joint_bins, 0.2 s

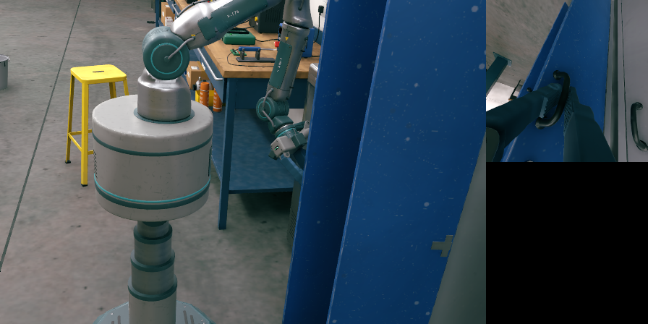R joints 2 52 138 57 -56 10, 435 -183 904, 34 -70 -63, 90 44 -2, 11. Torso joints 293. Camera -100 -1424 1583, 23 87 -43, 97 -22 8

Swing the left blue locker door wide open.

123 129 126 135 129 128 60 128
